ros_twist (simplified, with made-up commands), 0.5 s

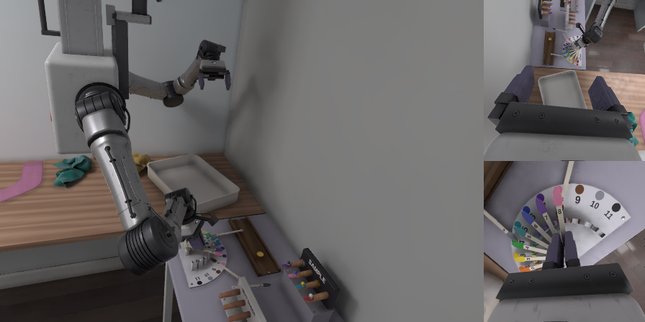R 318 -311 864, 38 -25 -89, -56 -83 0, 7. L 453 83 1306, -4 -80 -60, -100 8 -4, 94. Base. Camera 49 -1103 1614, 39 81 -45, 92 -36 14

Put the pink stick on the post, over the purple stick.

right_twist: {linear: {x: 0.000, y: 0.001, z: -0.019}, angular: {x: 0.00, y: 0.00, z: 0.00}}
right_gripper: {position: 0.022}
left_twist: {linear: {x: 0.000, y: 0.000, z: 0.000}, angular: {x: 0.00, y: 0.00, z: 0.00}}
left_gripper: {position: 0.094}
cmd_vel: {linear: {x: 0.000, y: 0.000}, angular: {z: 0.000}}
